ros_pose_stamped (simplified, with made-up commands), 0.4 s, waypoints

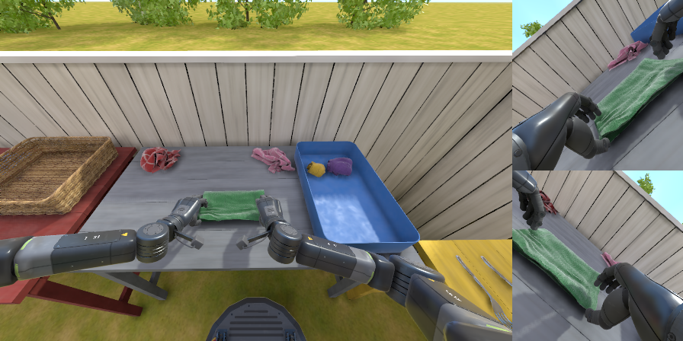R 425 -19 826, 37 7 -93, 91 19 38, 45, tips 15 17 124, 21 77 125, 4 77 125, -12 77 122, -27 79 109. L 426 203 827, 37 -7 -93, -91 19 -37, 45, tips 15 -17 124, 21 -77 125, 4 -76 125, -13 -76 122, -28 -78 109. Base. Head 0 43. Camera 93 1 1387, 70 0 -71, 0 -100 0
right_pose: {position: {x: 0.4251, y: -0.0194, z: 0.8264}, orientation: {x: 0.621, y: 0.760, z: 0.148, w: 0.122}}
right_gripper: {position: 0.0449}
right_thumb: {thumb_x: 0.0152, thumb_y: 0.0169, thumb_z: 0.1243}
right_index: {index_x: 0.0208, index_y: 0.0767, index_z: 0.1252}
right_middle: {middle_x: 0.0042, middle_y: 0.0768, middle_z: 0.1250}
right_ring: {ring_x: -0.0123, ring_y: 0.0767, ring_z: 0.1218}
right_little: {little_x: -0.0273, little_y: 0.0786, little_z: 0.1092}
left_pose: {position: {x: 0.4262, y: 0.2031, z: 0.8266}, orientation: {x: -0.619, y: 0.762, z: -0.147, w: 0.121}}
left_gripper: {position: 0.0447}
left_thumb: {thumb_x: 0.0148, thumb_y: -0.0168, thumb_z: 0.1244}
left_index: {index_x: 0.0210, index_y: -0.0767, index_z: 0.1254}
left_middle: {middle_x: 0.0043, middle_y: -0.0765, middle_z: 0.1249}
left_ring: {ring_x: -0.0129, ring_y: -0.0764, ring_z: 0.1218}
left_little: {little_x: -0.0280, little_y: -0.0783, little_z: 0.1092}
base: {forward: 0.0000, left: 0.0000, turn_left: 0.000}
head: {pan: 0.000, tilt: 0.750}

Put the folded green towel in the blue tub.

right_pose: {position: {x: 0.4129, y: -0.0223, z: 0.8312}, orientation: {x: 0.621, y: 0.760, z: 0.148, w: 0.122}}
right_gripper: {position: 0.0448}
right_thumb: {thumb_x: 0.0152, thumb_y: 0.0174, thumb_z: 0.1244}
right_index: {index_x: 0.0207, index_y: 0.0766, index_z: 0.1252}
right_middle: {middle_x: 0.0043, middle_y: 0.0768, middle_z: 0.1250}
right_ring: {ring_x: -0.0126, ring_y: 0.0774, ring_z: 0.1217}
right_little: {little_x: -0.0272, little_y: 0.0790, little_z: 0.1092}
left_pose: {position: {x: 0.4152, y: 0.2059, z: 0.8321}, orientation: {x: -0.619, y: 0.762, z: -0.147, w: 0.121}}
left_gripper: {position: 0.0446}
left_thumb: {thumb_x: 0.0149, thumb_y: -0.0170, thumb_z: 0.1244}
left_index: {index_x: 0.0211, index_y: -0.0767, index_z: 0.1254}
left_middle: {middle_x: 0.0044, middle_y: -0.0763, middle_z: 0.1249}
left_ring: {ring_x: -0.0132, ring_y: -0.0761, ring_z: 0.1224}
left_little: {little_x: -0.0277, little_y: -0.0782, little_z: 0.1095}
base: {forward: 0.0000, left: -0.0001, turn_left: 0.000}
